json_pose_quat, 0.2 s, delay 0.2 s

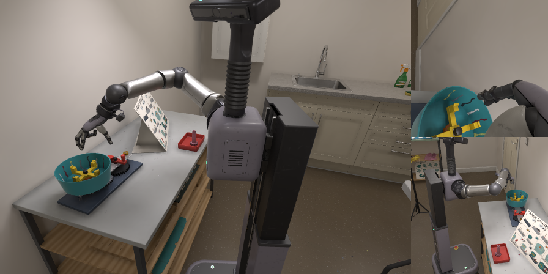R 533 -83 262, 1 0 -100, 90 43 1, 81, tips 12 -10 103, 20 87 105, 5 90 105, -9 34 55. Base. Camera 136 623 688, 0 -88 -47, -100 -1 3
{"arm": {"position": [0.533, -0.083, 0.262], "rotation": [0.002, 0.534, 0.845, 0.003], "gripper": 0.081, "thumb": [0.012, -0.010, 0.103], "index": [0.020, 0.087, 0.105], "middle": [0.005, 0.090, 0.105], "ring": [-0.009, 0.034, 0.055]}, "base": [0.000, 0.000, 0.000]}

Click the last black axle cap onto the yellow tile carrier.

{"arm": {"position": [0.486, -0.070, 0.273], "rotation": [-0.001, 0.534, 0.845, 0.001], "index": [0.020, 0.089, 0.104]}}
